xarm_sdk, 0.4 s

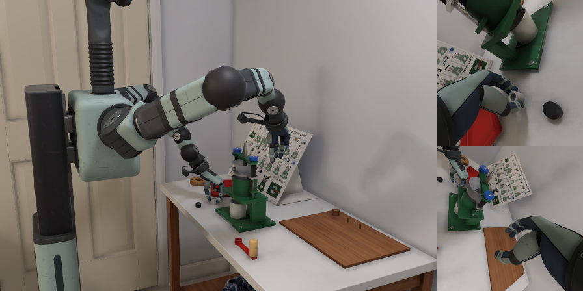R 507 -190 277, -1 1 -100, 75 66 0, 42, tips 13 12 104, 20 66 105, 5 67 105, -8 34 55. L 471 180 21, 0 0 -100, -83 56 0, 20, tips 13 -20 104, 20 -52 105, 5 -54 105, -8 -34 56. Base. Camera -131 -1227 609, 39 89 -24, 92 -40 0
right.set_servo_cartesian([506.8, -190.4, 277.4, -179.8, -0.7, 131.0])
right.set_gripper_position(440)
right.move_thumb(12.7, 12.1, 104.1)
right.move_index(20.3, 66.1, 105.1)
right.move_middle(5.0, 66.7, 105.2)
right.move_ring(-8.1, 33.8, 55.1)
left.set_servo_cartesian([470.7, 179.7, 20.5, -179.9, 0.1, -123.7])
left.set_gripper_position(214)
left.move_thumb(12.8, -20.5, 104.5)
left.move_index(20.4, -52.4, 105.3)
left.move_middle(5.2, -54.2, 105.5)
left.move_ring(-8.2, -33.6, 55.8)
base.move(0.0, 0.0, 0.0)

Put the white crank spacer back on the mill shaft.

right.set_gripper_position(438)
right.move_thumb(12.8, 11.8, 104.1)
right.move_index(20.1, 66.9, 105.0)
right.move_middle(5.0, 66.8, 105.2)
right.move_ring(-8.1, 33.5, 54.4)
left.set_servo_cartesian([470.7, 179.0, 43.3, -179.9, 0.1, -123.7])
left.set_gripper_position(29)
left.move_thumb(14.1, -32.9, 101.3)
left.move_index(18.9, -48.2, 103.9)
left.move_middle(5.2, -47.2, 103.2)
left.move_ring(-8.2, -33.6, 52.8)
